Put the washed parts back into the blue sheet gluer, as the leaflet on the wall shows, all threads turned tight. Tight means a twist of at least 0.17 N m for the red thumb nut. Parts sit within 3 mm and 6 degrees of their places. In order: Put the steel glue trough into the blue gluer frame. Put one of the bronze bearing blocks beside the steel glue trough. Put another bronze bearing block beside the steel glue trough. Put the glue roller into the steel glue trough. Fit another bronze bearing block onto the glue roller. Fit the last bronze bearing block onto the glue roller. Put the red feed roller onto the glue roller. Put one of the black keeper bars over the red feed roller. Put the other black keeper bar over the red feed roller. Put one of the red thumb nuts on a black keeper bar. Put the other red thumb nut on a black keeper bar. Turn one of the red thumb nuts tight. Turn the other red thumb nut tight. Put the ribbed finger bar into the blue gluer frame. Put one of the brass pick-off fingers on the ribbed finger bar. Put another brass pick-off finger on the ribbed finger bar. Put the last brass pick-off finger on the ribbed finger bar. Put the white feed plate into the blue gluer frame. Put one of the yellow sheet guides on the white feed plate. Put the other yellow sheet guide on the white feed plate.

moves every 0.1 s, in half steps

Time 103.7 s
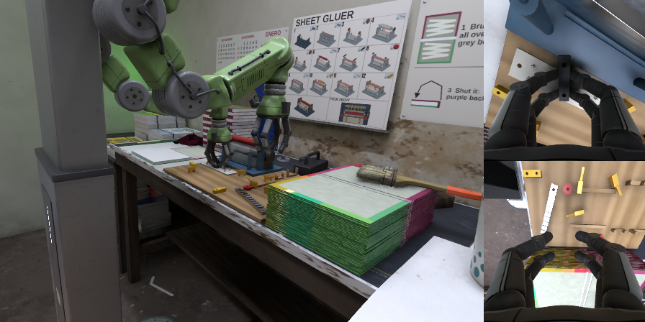C515 R523547454500600500571500570034t519475647i518525647m482525647r482475646e470512407 L481581532504600509593500463014t519514647i518484647m482485646r482515646e414517487

Lt500485494i500521491m500519492r500481492
L504502500
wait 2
R521512508e504484504 L502490500e498502498
R540526516500498500500 L502474502
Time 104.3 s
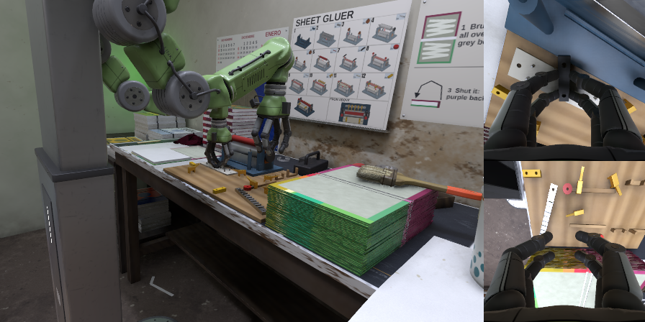C515 R524548455500600500571500570034t519475647i518525647m482525647r482475646e471511407 L481580532504600509593500463012t519513646i518485646m482486646r482514646e414517487

R563540525500496500500e536500530 L505446508502502500500e498498500
R582550529502494500500e551514541 L506424513500504502500
R595554526502492500500 L510402521498508502500
R599556517502492500500 L511398527498510502500
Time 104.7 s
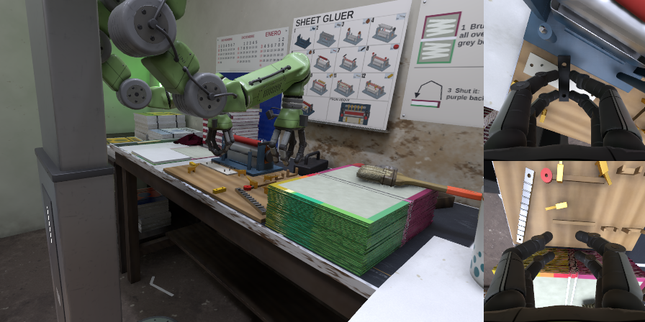C515 R539557460499600500568501573034t519475647i518525647m482525647r482475646e481512415 L482566535504600509592500460012t519513646i518485646m482486646r482514646e416514489

R596554513502494498500 L513408545498518502500
R586552516502494498500 L516424567496526504500
R564556515 L520440588494534505500
R540562512 L523454600494540505500
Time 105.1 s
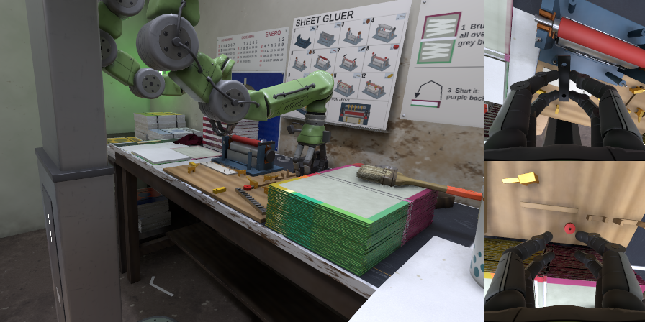C515 R556568463499600500566501576034t519475647i518525647m482525647r482475646e493515422 L484550547504600506583500445012t519513646i518485646m482486646r482514646e425506497

R521558506500498498500 L522470602496540504500
R510546501 L521484594498536504500
R504526498 L513504565498526504500
R502512498 L508516533500516502500
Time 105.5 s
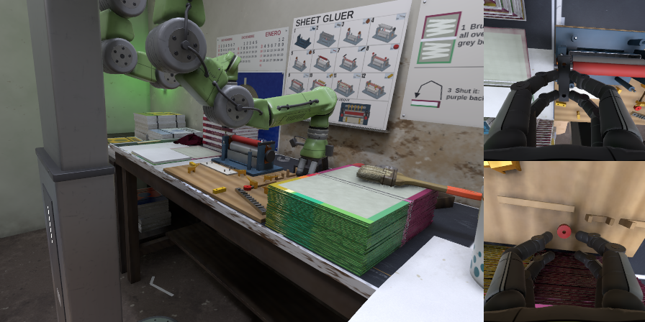C515 R558577464499600500565501576034t519475647i518525647m482525647r482475646e494517422 L488546566501600502567500426012t519513646i518485646m482486646r482514646e435498510

L505516509
hold
hold
hold
